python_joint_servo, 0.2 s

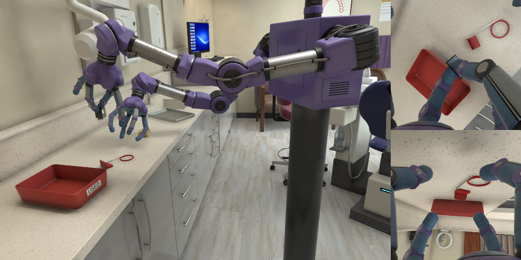R joints 39 14 74 80 -108 -67, 770 -244 80, 38 53 -76, -34 84 41, 98, tips 0 -59 179, 60 0 179, 0 59 179, -59 0 179. L joints 74 -18 40 44 -112 103, 838 -40 258, 32 -32 -89, -66 -75 3, 0, tips 0 6 179, 116 0 176, 0 -9 179, -116 0 176. Camera 685 979 471, -18 -93 -32, -98 21 -6
right.servo_j([0.674, 0.248, 1.298, 1.400, -1.889, -1.176])
right.gripper.move(0.098)
right.move_thumb(0.000, -0.059, 0.179)
right.move_index(0.060, 0.000, 0.179)
right.move_middle(0.000, 0.059, 0.179)
right.move_ring(-0.059, 0.000, 0.179)
left.servo_j([1.300, -0.310, 0.706, 0.773, -1.949, 1.805])
left.gripper.move(0.000)
left.move_thumb(0.000, 0.006, 0.179)
left.move_index(0.116, 0.000, 0.176)
left.move_middle(0.000, -0.009, 0.179)
left.move_ring(-0.116, 0.000, 0.176)

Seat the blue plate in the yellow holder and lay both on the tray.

right.servo_j([0.755, 0.375, 1.129, 1.646, -2.026, -1.303])
right.move_index(0.059, 0.000, 0.179)
left.servo_j([1.301, -0.310, 0.703, 0.773, -1.950, 1.806])
left.move_thumb(0.000, -0.002, 0.173)
left.move_index(0.117, 0.000, 0.176)
left.move_middle(0.000, 0.004, 0.171)
left.move_ring(-0.117, 0.000, 0.176)
